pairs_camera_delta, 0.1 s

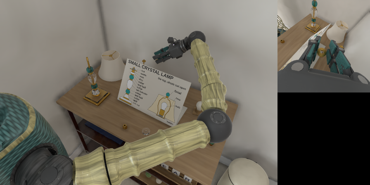R 110 -200 1097, -77 26 58, 28 -68 67, 29. Base. Camera 943, -3 -70 -71

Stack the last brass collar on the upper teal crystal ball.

position x=-55 y=-6 z=-9 rotation rx=+0.3 ry=-2.5 rz=-1.8 grip=-10 | base forward=+0 left=+0 turn_left=+0.0
